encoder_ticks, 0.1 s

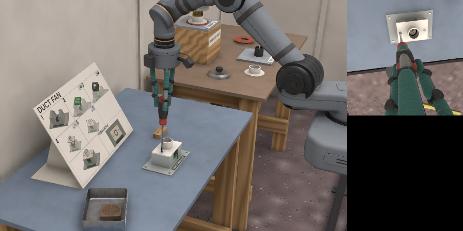R joints -19 26 40 81 -19 69 -63, 637 -3 1061, 1 0 -100, 61 -80 1, 31. Torso joints 874. Base. Camera 2 1384 1792, 35 -82 -45, -91 -40 2
1835,2342,2507,2969,1833,2828,1329,31,874,0,0,2048

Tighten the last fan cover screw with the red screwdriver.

1885,2273,2498,2986,1832,2816,1025,0,874,0,0,2048
